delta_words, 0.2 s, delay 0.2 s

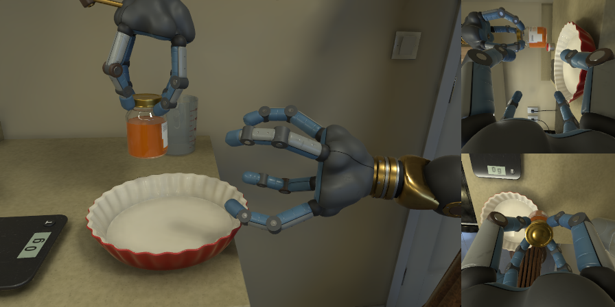R -148 120 573, -20 98 -3, 55 14 82, 53, tips 0 -34 178, 36 1 178, -1 39 179, -36 1 179. L 28 189 467, -96 0 27, 19 71 68, 123, tips 0 71 179, 71 0 179, 0 -72 179, -72 0 179. Camera 1229, 1 35 94, 100 -2 0

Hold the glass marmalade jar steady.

R right 35 up 19 near 60 tipright 1 close 15t500528485i460499476m501456474r542500474 L left 52 up 8 away 14 tipaway 0 open 1i500500500m500499500r500500500
